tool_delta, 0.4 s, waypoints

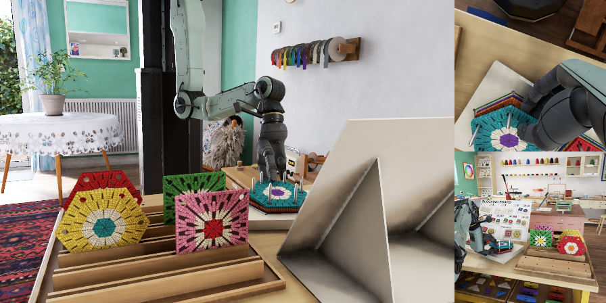R 119 239 796, 6 50 -86, 4 86 51, 13, tips 19 40 149, 31 71 150, 8 72 149, -13 49 78. Camera 304, 0 20 98, 100 -2 0

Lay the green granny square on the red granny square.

R502520466500500500499t500500500i500500500m500500501r500500501
